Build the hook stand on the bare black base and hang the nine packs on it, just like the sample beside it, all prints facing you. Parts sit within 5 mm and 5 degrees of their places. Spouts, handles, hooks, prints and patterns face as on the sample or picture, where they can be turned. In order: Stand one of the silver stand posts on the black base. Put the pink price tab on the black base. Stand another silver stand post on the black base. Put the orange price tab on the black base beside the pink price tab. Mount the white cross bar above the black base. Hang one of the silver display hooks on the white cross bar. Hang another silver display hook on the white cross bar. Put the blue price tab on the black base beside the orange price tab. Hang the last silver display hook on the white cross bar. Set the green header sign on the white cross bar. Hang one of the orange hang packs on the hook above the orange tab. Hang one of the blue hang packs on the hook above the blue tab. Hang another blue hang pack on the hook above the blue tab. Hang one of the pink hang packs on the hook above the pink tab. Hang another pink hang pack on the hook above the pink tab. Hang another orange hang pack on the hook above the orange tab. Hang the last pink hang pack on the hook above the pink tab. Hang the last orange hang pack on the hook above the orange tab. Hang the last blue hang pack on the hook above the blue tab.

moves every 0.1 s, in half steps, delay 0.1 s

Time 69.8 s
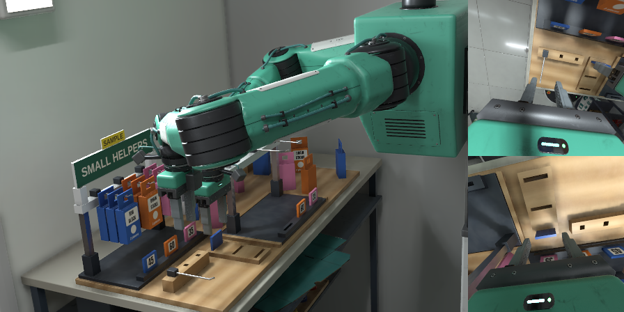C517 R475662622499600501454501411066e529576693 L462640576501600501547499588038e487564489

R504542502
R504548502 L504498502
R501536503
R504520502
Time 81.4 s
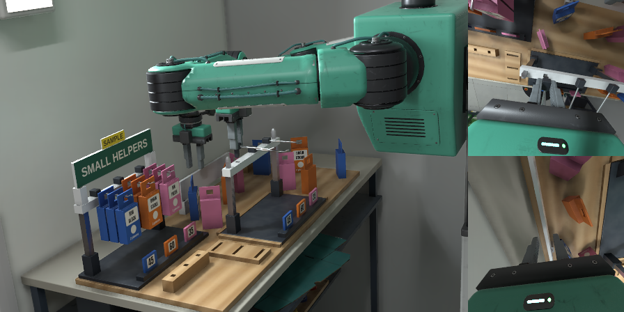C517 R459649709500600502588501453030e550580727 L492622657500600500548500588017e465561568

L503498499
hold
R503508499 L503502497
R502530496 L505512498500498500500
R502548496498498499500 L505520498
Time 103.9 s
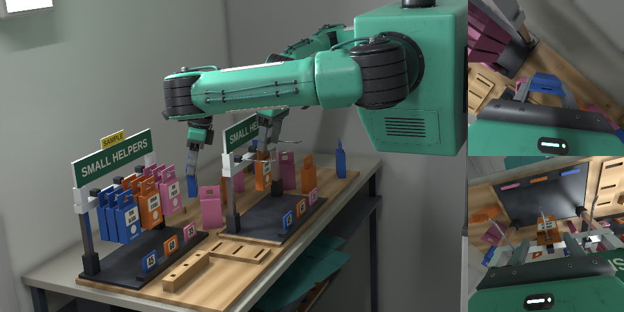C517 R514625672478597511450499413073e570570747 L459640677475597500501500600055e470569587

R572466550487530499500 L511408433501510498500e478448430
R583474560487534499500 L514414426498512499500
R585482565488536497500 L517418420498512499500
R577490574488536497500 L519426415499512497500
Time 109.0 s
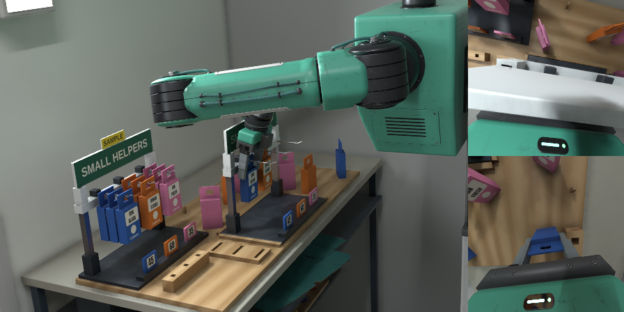C517 R509660766495599487406500535056e602582758 L499639654479597511548500588071e465568568

R503490497500500500497 L502490496
R508476497 L507474494
R519458497502500501496 L512456492e499474502
R531444498502500501508 L515446491e499466502
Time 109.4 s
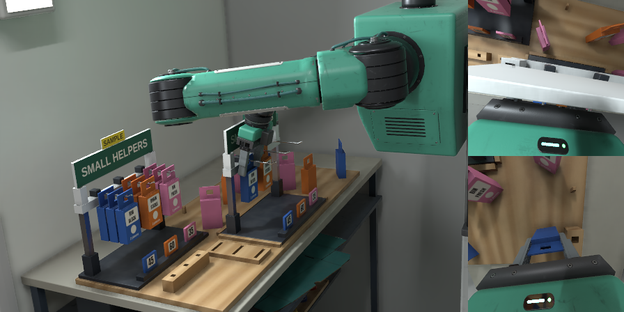C517 R511656766495599487406500535055e604580759 L500635653479597511548500588071e465565568

R542434498500504500500 L515440491501492498500e499466502
R547432496498512499500 L515438489500478496500
R549434486501518498500 L514438488501468494500
R549436473502522496500 L513434490501464494500
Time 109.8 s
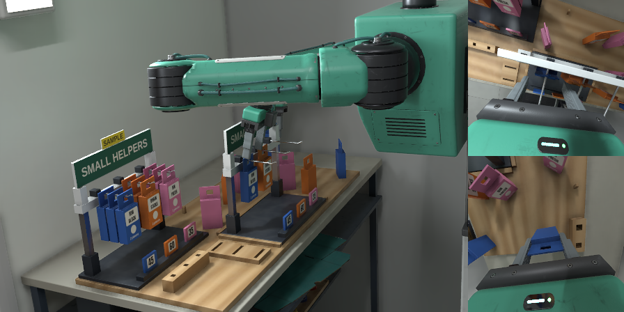C517 R520643765494599488410499543055e616574761 L503621652480598509535499594071e465558568

R547444452502526496500 L511436490501464494500
R543452436501530498500e542478503 L510436491501464494500
R541460424501530498500e539482501 L506440492501464494500
R537466418501530498500e532484501 L498444495501468494500
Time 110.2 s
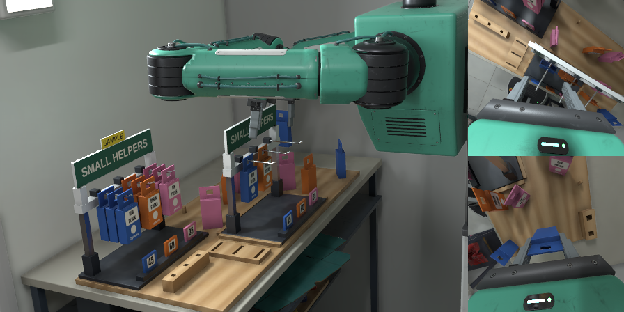C517 R529633755493599491419500559055e625570762 L504610651482598504512498599071e465554569

R533474412501530498500 L484454502500468496500
R529478406501530498500 L467464510499468497500
R528480405501530498500 L456472516499466497500
R525484406501530498500 L450478520500466496500
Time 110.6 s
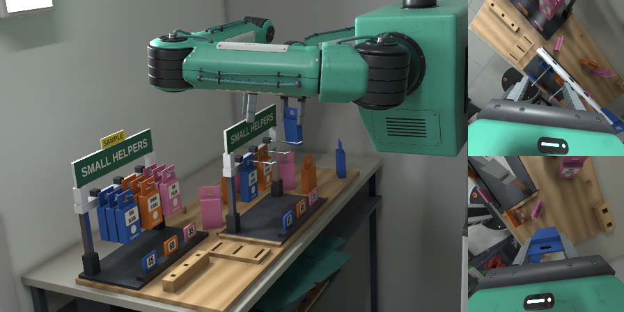C517 R536628737492599494434499575055e631567762 L500601652485599500487498599071e466549569

R523486405498532499500 L447480523501464498500
R522488403498532499500 L445482522501464498500
R522488403500530500500 L445488522499464497500
R519490404500530500500 L447498523498464499500e504496517
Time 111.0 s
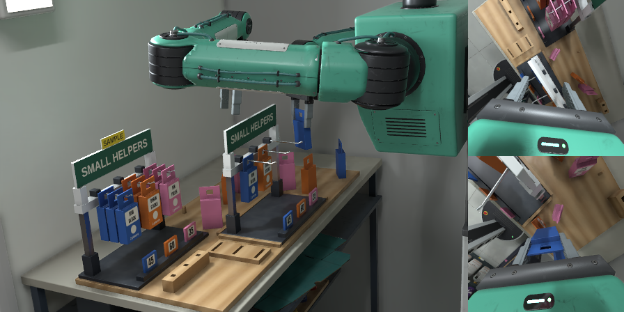C517 R541626717491599496454499589055e630568762 L488597658488599496461499592071e466548571

R518492403500532500500 L452514521498464499500e504502521
R516494402500532500500 L457530519498464499500
R509496402500530500500 L466546514498464499500
R503498401500530500500 L475552509497464501500
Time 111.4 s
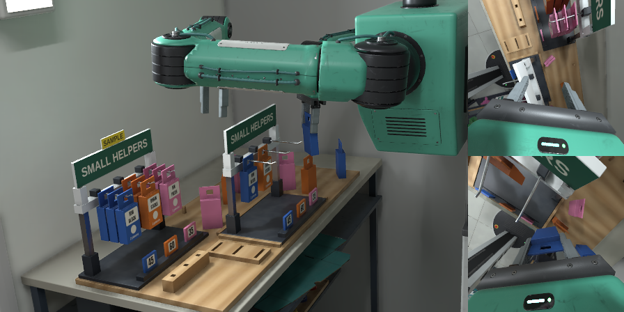C517 R545624697489599499475498597055e620570762 L477601663491599491438502578071e467549575

R497500401500532500500e392518482 L480556507497464501500
R492502401500532500500 L485558504497464501500
R486506405499530502500 L490560502497464501500
R479510406499530502500 L492560503497464503500
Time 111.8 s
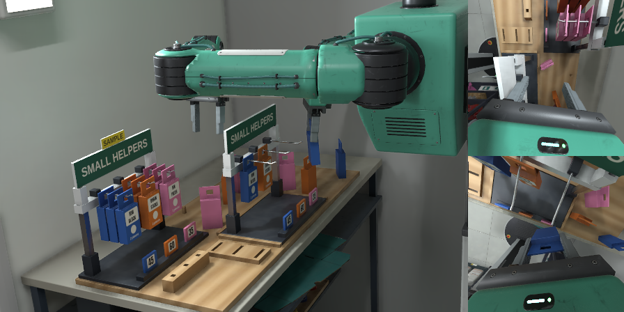C517 R543625676488599501498498600055e597574758 L473614665494599486419504558071e467555579

R470514409501532503500 L493560501497464503500e506530518
R461518414501532503500 L496560500497464503500e506526518
R454522419499530502500 L496560498497464503500
R449524426498530504500 L498562499497464503500
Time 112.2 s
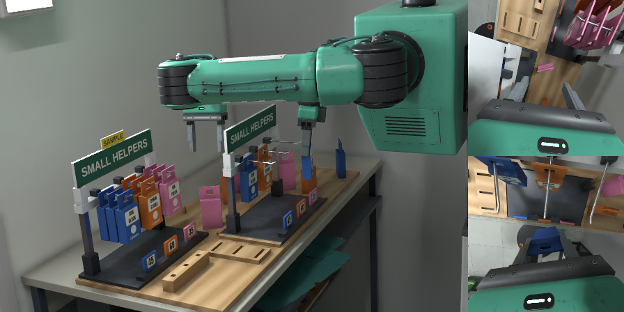C517 R536629657487599504521498598055e572581746 L472628665497598482406503534071e468562582

R444524437500528504500 L497560501494464504500
R445526446500526504500e446520444 L500562500494466504500
R450522459498522504500 L500554500496468505500
R462516473499516502500 L501546498496472505500
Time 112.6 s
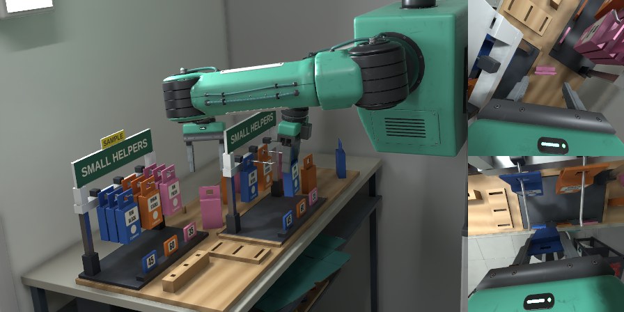C517 R523635644486599507542500591055e555588729 L471643666500597477400501505071e470571587

R477510483499510502500 L503532499497482503500
R492504492 L503514499499492502500
hold
hold
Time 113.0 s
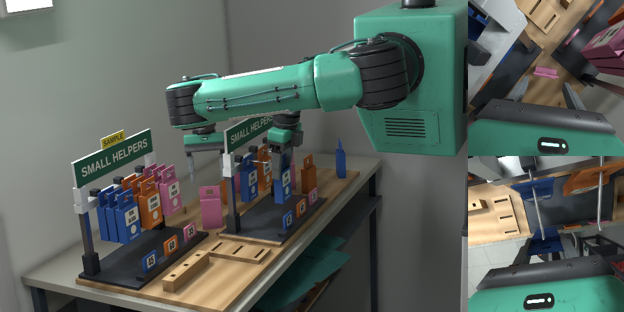C517 R519636642486599507546500589055e553590727 L471647666501597475400500497071e471574588

hold
hold
R500498500
L502498501
R502498501
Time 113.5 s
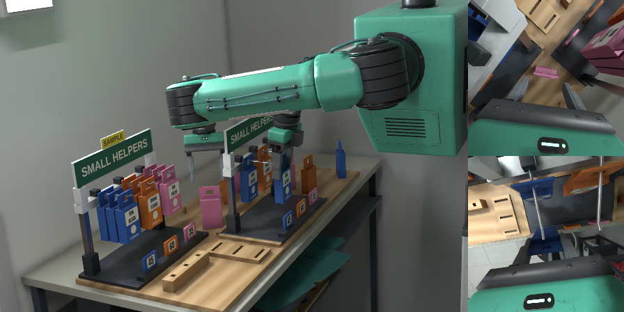C517 R519636642486599507546500589055e553590727 L471647666501597475400500497071e471574588

hold
hold
hold
R488502503502502501500 L504518491
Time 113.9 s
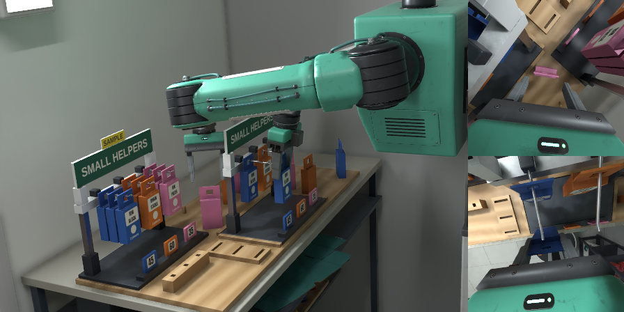C517 R519636642486599507546500589055e553590727 L471647666501597475400500497071e471574588

R474504510 L506538485
R465506515 L505552483
R463506519 L503552484e503524497
R463502521 L502546486e503520497
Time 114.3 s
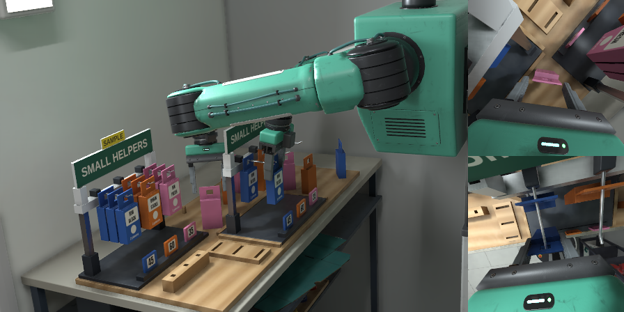C517 R512638645486599508547500588055e554589728 L471657663501597475400500497071e472579586

R463500521 L502532490e504514502
R469500517 L502516494e504510502
R477502512
R491502507
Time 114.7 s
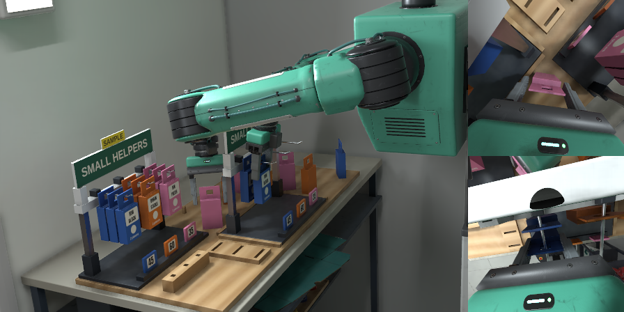C517 R505638649486599508547500588055e554588728 L471662662501597475400500497071e472581586

hold
hold
hold
R501498498500500500517 L503498499500500500482
hold
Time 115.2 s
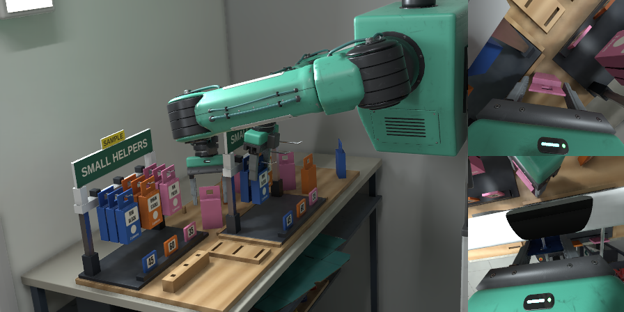C517 R505639649485599508547500588055e554588729 L471662662501597475400500497071e472581585

hold
hold
R503490497
R506472496
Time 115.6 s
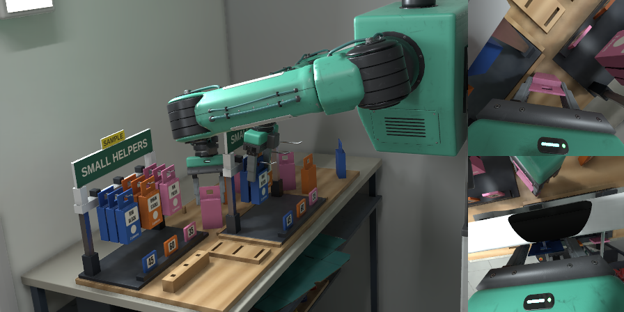C517 R504639649486599508547500588072e554588729 L472662662501597475400500497055e472581586

R509454495 L503488499502502501500
R509444495 L503470499503506499500
R515442500 L501446503503514499500
R524446510e507472518 L502424505503522497500
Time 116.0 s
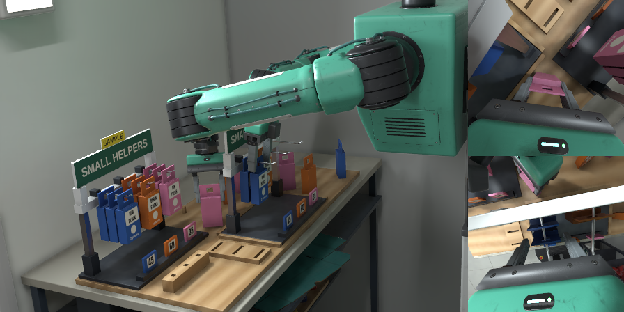C517 R506630649485599508547500588072e553584729 L472659662500597476400500499055e471580585

R536446527e521466533 L506406511503528497500
R552442542500496500500 L508400517505532498500
R554436562498486499500 L512396523506534496500
R541434576499478497500 L512396527504536495500e501448513
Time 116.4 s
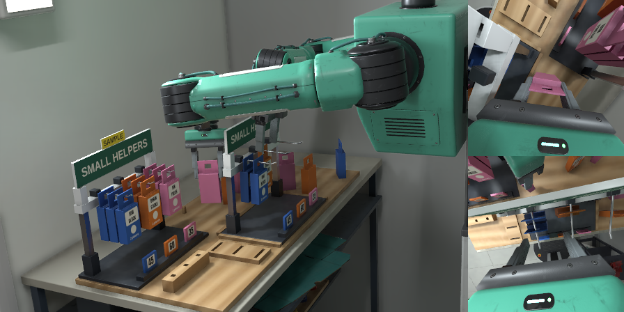C517 R514617656485599507545500589072e561576739 L472638665498598480402502522055e469568584

R521436587501472498500 L513396532503536497500
R504438593501470498500 L513398532504534500500
R492440595501470498500 L514400532504534500500e509450524
R483442595501470498500 L515400535505536498500e512446527
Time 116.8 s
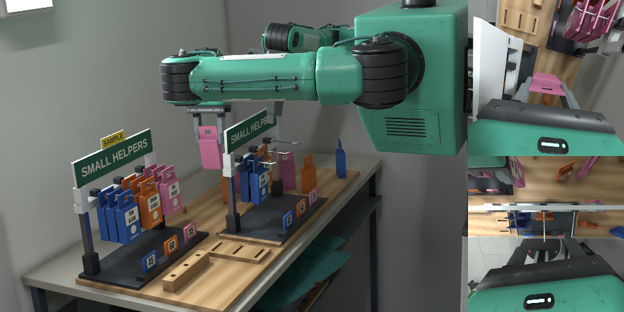C517 R518604675485599504525500597072e577568751 L475616672495599485412503546055e470556588

R479454595501470498500 L520402535503536499500e516450529
R471472598501470498500 L526402531503534499500e518452529
R465498598501470498500 L537408525504534500500e517454527
R461528592502470501500 L548416514504534500500e513458514
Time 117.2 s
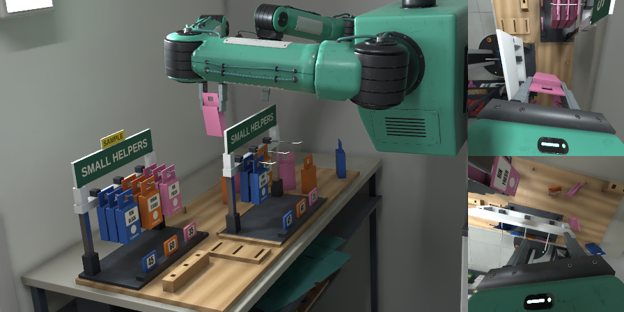C517 R513596694486599502506499600072e586565755 L479598679493599488425502566055e473548592

R460554583502470501500 L564434499502534501500e510464507
R460570572502470501500 L575450482502534501500e509450495
R461582561501470503500 L585470469504534502500e504456486
R462590553501470503500 L588490457504534502500e498480484
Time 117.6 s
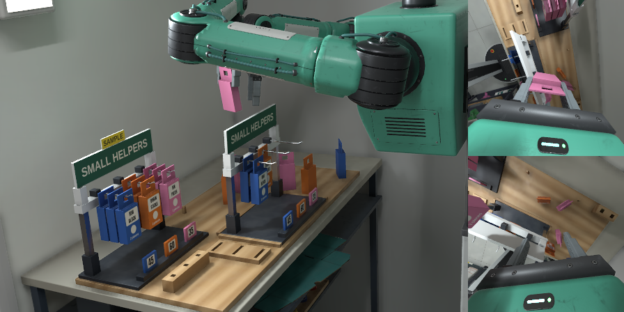C517 R504606713487599499483499599072e592569757 L491584680490599493444500583055e475537593

R463594550502470501500 L591508450502534501500e494500484
R464598543502470501500 L588520446501534503500e494506489
R466598538501470503500 L586532448501534503500e494512493
R469596532501472503500 L583540449501536503500
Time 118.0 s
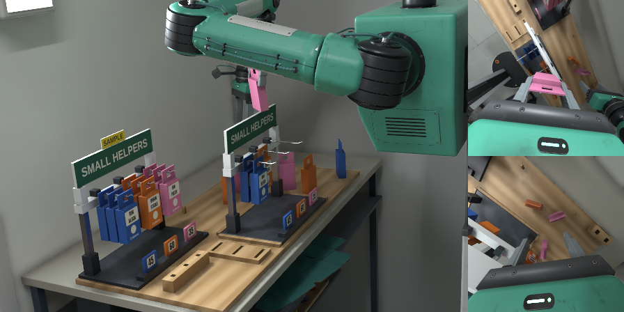C517 R496625725488599496462499592072e592577756 L510584671486599498467497595055e474534589

R474580526501480503500 L582550457499536502500
R480560517 L580558467499534502500
R488538508 L573568481500534504500
L565576495500534504500
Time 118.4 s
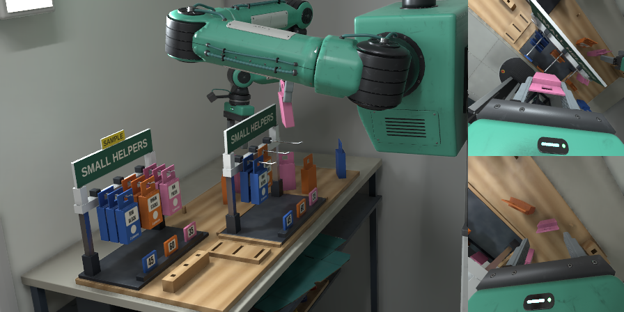C517 R490644732488599493449499586072e589584753 L530596662484599503497497600055e475540594

L554584512500536504500
R502498496 L540588528500536504500e522540551
L527588540499534506500e523548549
L518586549499534506500e520564544
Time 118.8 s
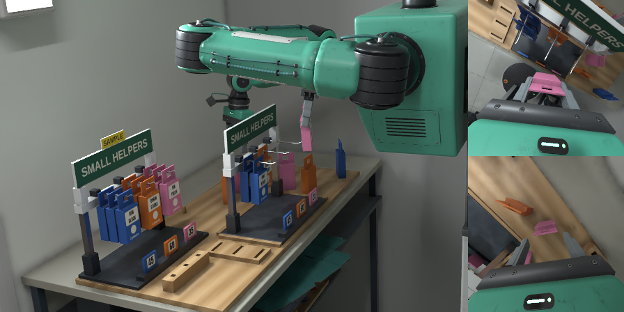C517 R490645732487599494449499586072e589585753 L540613665481598507520497598055e478547603

L509580554499532506500
L502572555499530506500
L499558548500522504500
L498542536502512501500
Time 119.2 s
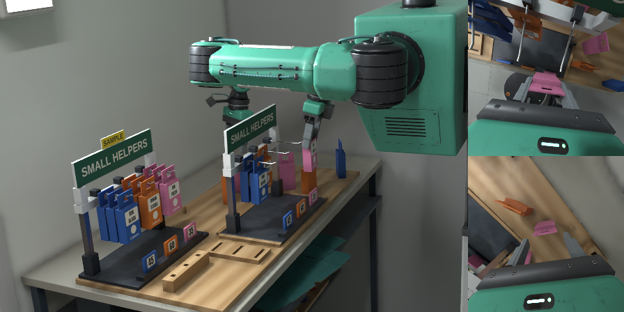C517 R489645732487599494449499586072e589585753 L542631676479597510543500590055e484558612

L498524521
L499510506502500501500
hold
hold
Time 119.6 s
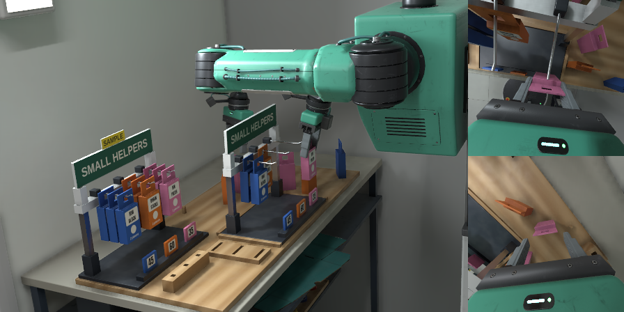C517 R490645732487599494449499586072e589585753 L542637682479597512548500588055e486562615

hold
L499496497
hold
L500496496
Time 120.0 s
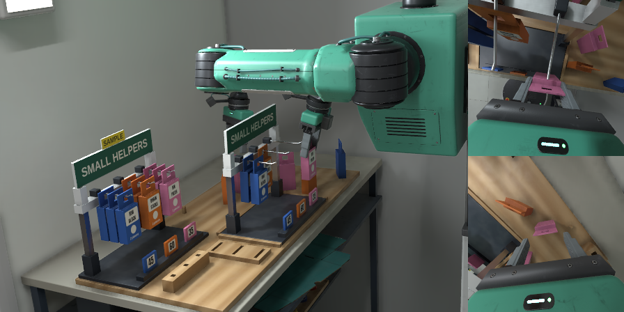C517 R490645732487599494449499586072e589585753 L541637682479597512548499588055e486562615

L500496496
hold
hold
R496518494500498500500 L487502505
R493540491e485516489 L473508512498500499500
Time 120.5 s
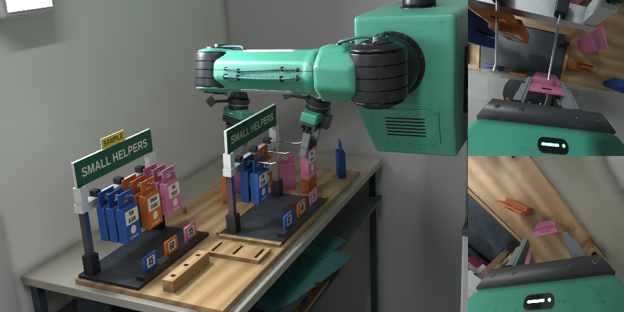C517 R490645732487599494449499586072e589585753 L541637682479597512548499588055e485562615

R491554490500498500500e484522487 L465510515
R492554494e486522487 L462508518
R496548494 L456502522
R498532495 L449498524
